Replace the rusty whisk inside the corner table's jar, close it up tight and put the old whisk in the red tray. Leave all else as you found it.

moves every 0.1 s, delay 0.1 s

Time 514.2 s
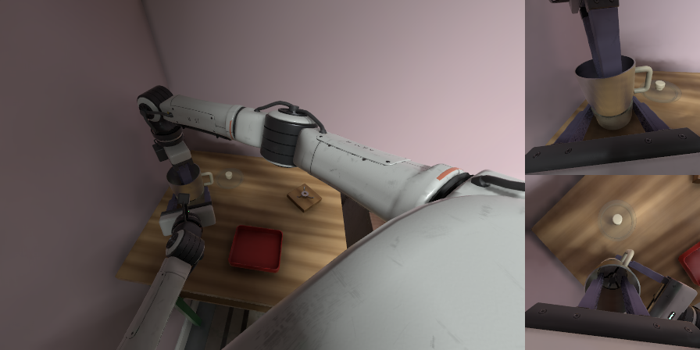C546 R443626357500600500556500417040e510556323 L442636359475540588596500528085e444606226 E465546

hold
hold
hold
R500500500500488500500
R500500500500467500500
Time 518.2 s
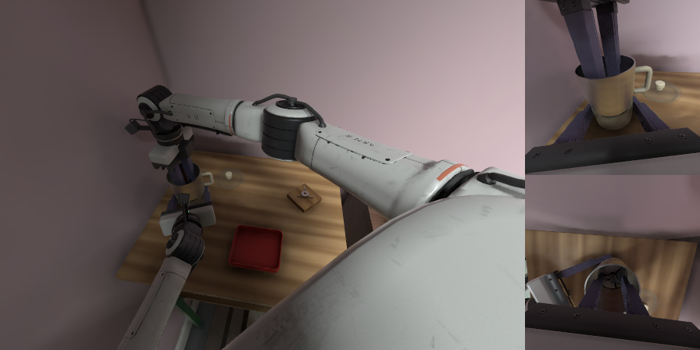C546 R443625357500600500533500595040e510553324 L442637359475540588596500528085e444606226 E465546

R500500500500554500500
R500500501500554500500
R500501501500555500500
R500501500500555500500
R500500499500555500500
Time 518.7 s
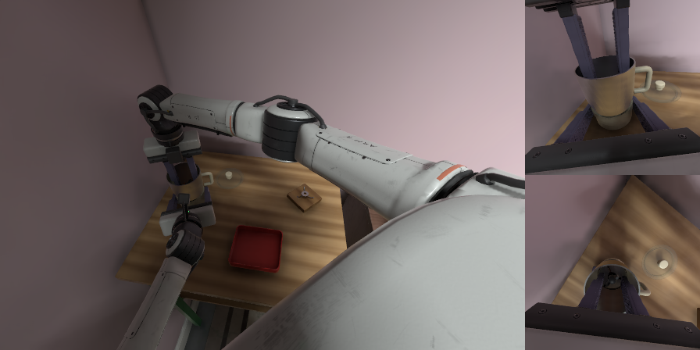C546 R443626357500600500598500520040e510553323 L442637359475540588596500528085e444606226 E465546

R500500500500555500500
R500500501500554500500
R500500500499542500500
R500500500499520500500
R500501500500505500500
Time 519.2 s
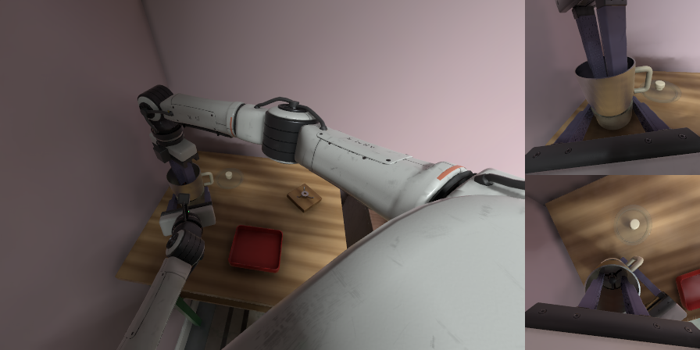C546 R443625357500600500577500436040e510554323 L442637359475540588596500528085e444606226 E465546

hold
hold
R500500501500500500460
hold
hold
hold
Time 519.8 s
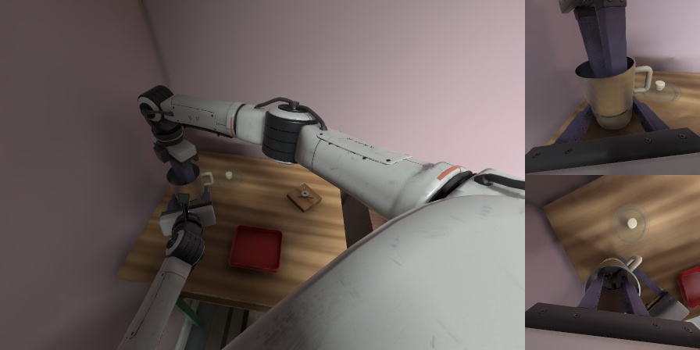C546 R443626357500600500576500435036e510554323 L442637359475540588596500528085e444606226 E465546

hold
hold
R500500500500488500500
R500500500500468500500
R500500499500454500500
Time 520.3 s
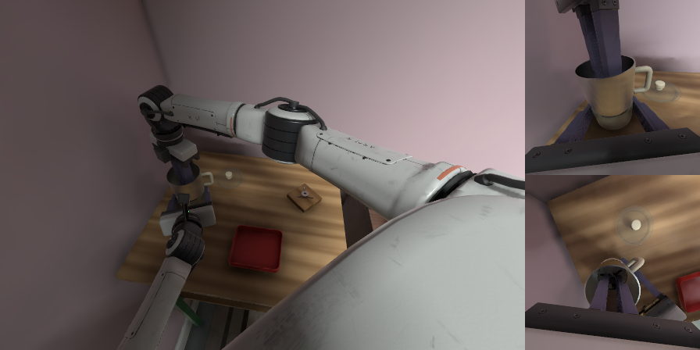C546 R443626357500600500584500446017e510554323 L442637359475540588596500528085e444606226 E465546

R500500499500450500500
R500500499500450500500e499502499
R500500499500450500500
R500500499500450500500
R500500499500449500500
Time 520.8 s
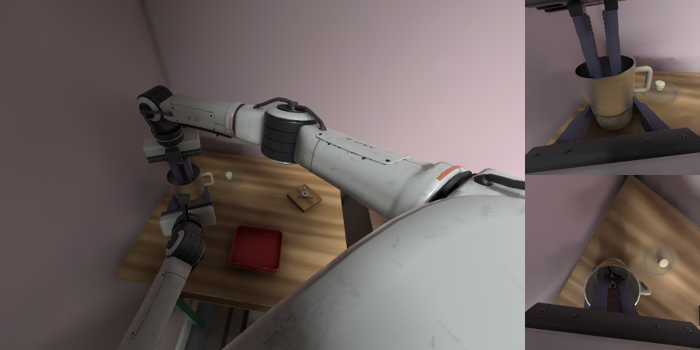C546 R443626357500600500593500536017e510554323 L442637359475540588596500528085e444606226 E465546

R500500499500449500500
R501500500500450500500
R501500500500450500500
R501500500500450500500
R501500500500450500500 L499502500
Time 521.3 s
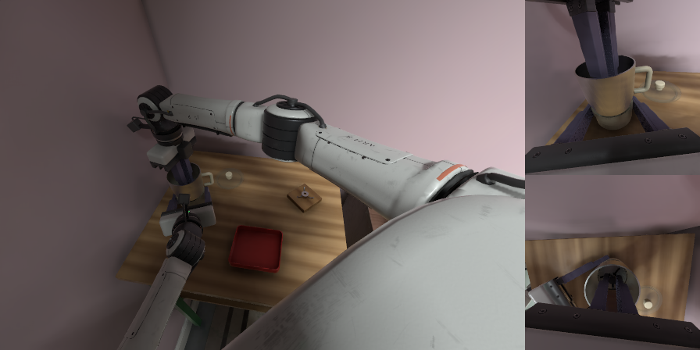C546 R443626357500600500524500597017e510553323 L442637359475540588596500528085e444606226 E465546

R501500500500449500500
R501500500500449500500
R501500501500450499500
R501500501501450499500
R501500501501450500500
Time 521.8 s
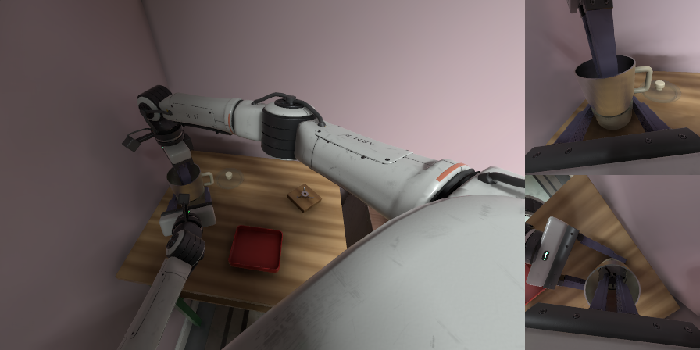C546 R443626357500600500435500576017e510552324 L442637359475540588596500528085e444606226 E465546

R501500501500461500523
R501500501500481500500
hold
hold
R499500500
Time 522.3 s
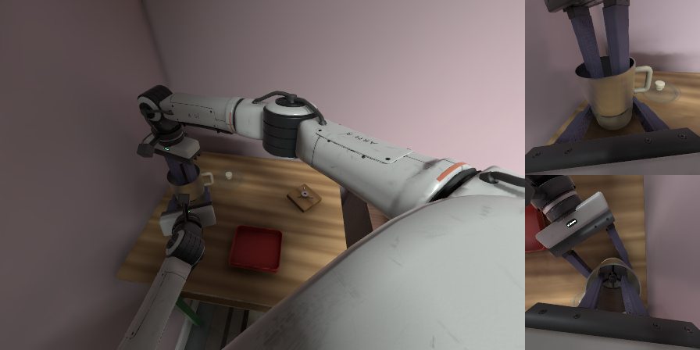C546 R443626357500600500408500539040e510552324 L442637359475540588596500528085e444606226 E465546

hold
R499500500500512500500
R500500500500533500500
R500500500500547500500
R500501500500551500500
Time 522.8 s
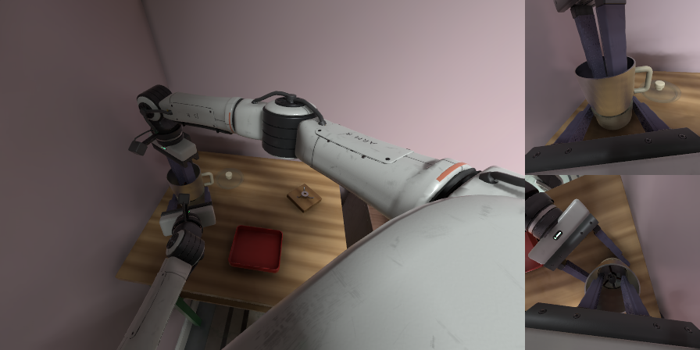C546 R443625357500600500426500567040e510552324 L442637359475540588596500528085e444606226 E465546

R500501500500551500500
R500500500500551500500
R500500500500552500500
R500500500500552500500
R500500500500552500500
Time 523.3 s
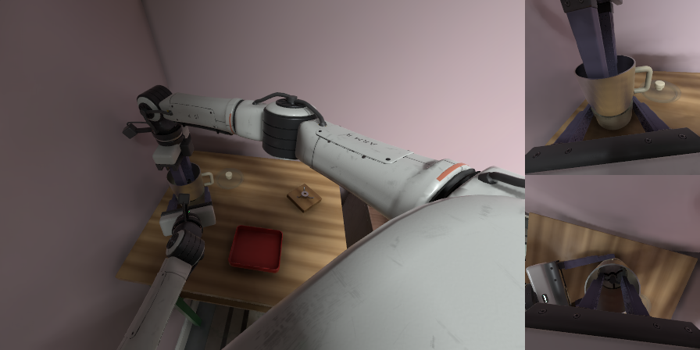C546 R443626357500600500514500599040e510552324 L442637359475540588596500528085e444606226 E465546

R500500500500552500500
R500500500500552500500e499506499
R499500500500551500500
R499501500500551500500
R500501501500552500500
